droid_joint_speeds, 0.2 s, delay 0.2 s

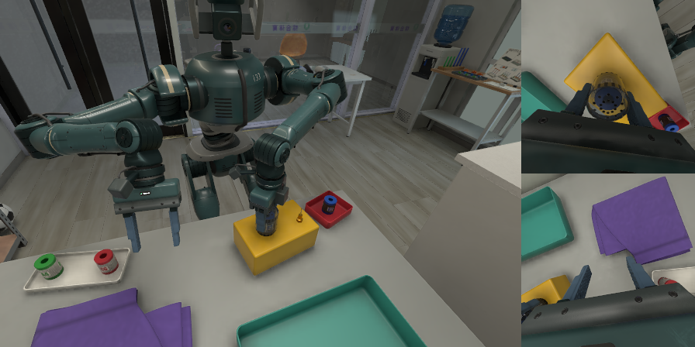R joints 78 72 -66 115 -110 90 57, 477 -364 208, 42 -13 -90, -30 -95 0, 64. L joints 104 -8 -109 65 -69 77 101, 473 -100 136, 1 0 -100, -54 84 0, 59. Torso joints 364. Base. Camera 838 -356 615, -68 43 -60, 51 86 4

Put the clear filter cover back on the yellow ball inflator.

[0.00, 0.00, 0.00, 0.01, 0.00, 0.00, 0.00, 0.42, -0.10, 0.05, 0.16, 0.04, -0.17, 0.09, -2.03, 0.57, 0.000, 0.000, 0.000, 0.00]
